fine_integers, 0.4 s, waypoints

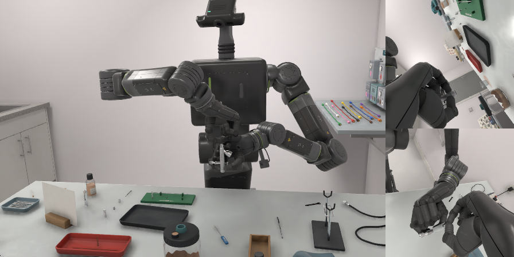R 439 -36 220, -2 4 -100, -50 86 4, 0, tips 18 38 107, 20 51 108, 6 44 68, -10 41 61, -22 40 55. L 446 -45 152, 91 -33 -24, 34 94 0, 0, tips 18 -35 106, 19 -55 108, 7 -45 63, -10 -43 56, -22 -42 51. Base. Camera 1378 -68 502, -97 -5 -24, -4 100 -4
43936,-3621,22029,8135,-30226,-653,0,1762,3822,10666,1955,5123,10811,623,4420,6761,-966,4096,6056,-2155,4009,5460,44591,-4499,15158,3176,17962,-2488,0,1801,-3500,10597,1884,-5459,10773,658,-4531,6293,-998,-4272,5585,-2203,-4156,5052,0,0,0

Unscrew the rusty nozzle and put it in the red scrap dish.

43736,-3630,22029,16305,-26463,-485,0,1825,4134,10537,1926,4809,10617,622,4422,6751,-972,4072,6082,-2134,4010,5487,44613,-4471,15191,3147,17992,-2527,0,2044,-5504,9490,2376,-3370,8964,659,-4442,6314,-1046,-4219,5653,-2152,-4158,5094,-9,-21,-3
